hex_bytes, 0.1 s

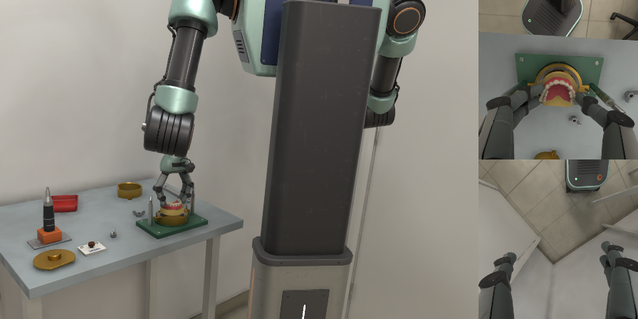R 377 277 1528, 0 100 0, -99 0 -17, 126, tips 0 -75 146, 12 74 147, -12 74 147. L -163 448 1159, 0 100 0, -72 0 -70, 49, tips 0 34 145, 12 -30 146, -12 -35 147. Base. Camera 1380, 2 26 97, 100 -8 0

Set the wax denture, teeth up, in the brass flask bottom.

80080080080080080000080080080080080080080080080080180A833800800800B9C800800800800800800800800800800800800
